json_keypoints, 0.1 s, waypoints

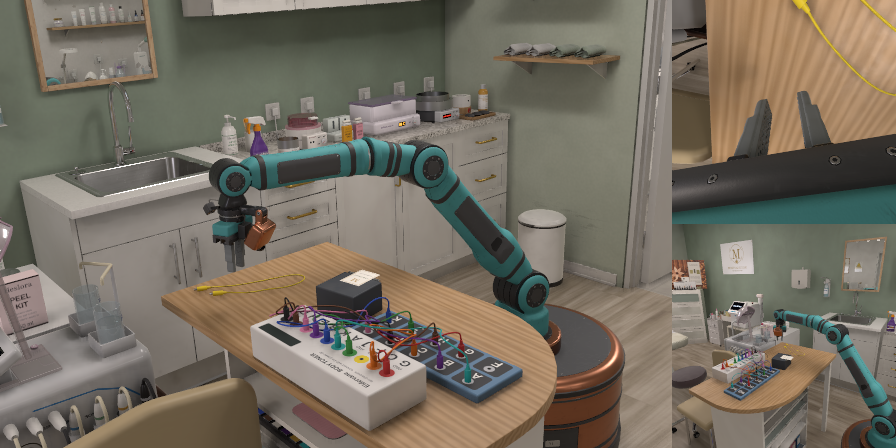R 944 -283 114, 3 -2 -100, -94 -33 -2, 28. Base. Camera 1858 1048 740, -65 -69 -32, -71 70 -6
{"arm": {"points": [941.2, -280.4, 233.5, 967.0, -275.3, 114.0, 921.6, -291.4, 113.2]}, "base": [0.0, 0.0, 0.000]}

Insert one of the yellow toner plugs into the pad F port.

{"arm": {"points": [924.6, -346.1, 218.2, 959.0, -349.8, 100.8, 921.4, -379.9, 100.6]}, "base": [-0.1, 0.1, 0.000]}
